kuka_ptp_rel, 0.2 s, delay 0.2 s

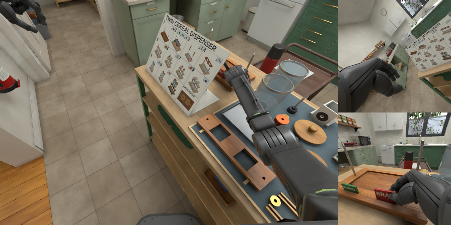R joints 46 19 -23 54 -5 -47 95, 759 -311 61, 63 26 -73, 46 -88 8, 0, tips 13 34 104, 19 45 105, 5 44 104, -9 36 47, -18 35 43. L joints 114 73 -91 96 102 -52 -9, 572 331 383, 36 -11 -93, -79 50 -36, 16, tips 13 -25 105, 20 -53 105, 5 -54 106, -8 -34 55, -18 -33 50. Torso joints 779. Base. Head -2 52. Camera 128 -1 561, 61 -2 -79, -4 -100 0

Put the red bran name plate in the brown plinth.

R: PTP_REL {A1 -0.44, A2 0.45, A3 -0.67, A4 -0.16, A5 0.02, A6 1.49, A7 1.18}
L: PTP_REL {A1 -0.01, A2 0.09, A3 -0.01, A4 0.12, A5 -0.03, A6 0.03, A7 0.03}
L: GRIP(16.7)
